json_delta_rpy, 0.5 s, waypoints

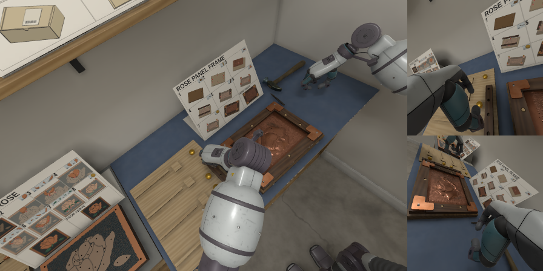R 681 -346 905, 0 0 -100, 53 85 1, 11, tips 24 36 133, 26 81 135, 8 54 93. L 620 228 921, 5 3 -100, -83 -56 -5, 22, tips 24 -28 133, 25 -87 135, 8 -54 93. Base. Camera 341 328 1607, 52 -16 -84, -52 -84 -16

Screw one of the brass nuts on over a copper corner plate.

{"right": {"position": {"x": 0.1, "y": 0.1, "z": 0.3}, "rotation": {"roll": -0.1, "pitch": 0.0, "yaw": 0.0}, "grip": 0.10, "thumb": {"thumb_x": -0.3, "thumb_y": -0.4, "thumb_z": 0.3}, "index": {"index_x": -0.1, "index_y": 0.0, "index_z": 0.0}, "middle": {"middle_x": 0.0, "middle_y": 0.1, "middle_z": 0.2}}, "left": {"position": {"x": -47.9, "y": 63.0, "z": -65.3}, "rotation": {"roll": 0.3, "pitch": 0.3, "yaw": 3.9}, "grip": 0.17, "thumb": {"thumb_x": 0.1, "thumb_y": -1.2, "thumb_z": 0.3}, "index": {"index_x": 0.2, "index_y": 0.0, "index_z": 0.5}, "middle": {"middle_x": 0.0, "middle_y": -0.2, "middle_z": 0.4}}, "base": {"forward": -0.2, "left": -0.1, "turn_left": 0.0}}
